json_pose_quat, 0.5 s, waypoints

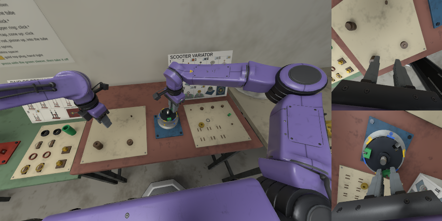R 489 -106 134, 0 -1 -100, 87 50 0, 18. L 425 215 176, 0 0 -100, -62 -78 0, 34. Base. Head -9 53. Camera 124 -11 605, 60 -9 -79, -15 -99 0
{"right": {"position": [0.489, -0.106, 0.134], "rotation": [0.004, 0.502, 0.865, -0.004], "gripper": 0.018}, "left": {"position": [0.425, 0.215, 0.176], "rotation": [0.001, 0.944, -0.330, 0.001], "gripper": 0.034}, "base": [0.000, 0.000, 0.000], "head": [-0.150, 0.919]}

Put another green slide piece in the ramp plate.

{"right": {"position": [0.489, -0.106, 0.126], "rotation": [0.004, 0.502, 0.865, -0.003], "gripper": 0.000}, "left": {"position": [0.425, 0.216, 0.176], "rotation": [0.001, 0.942, -0.335, -0.002]}}
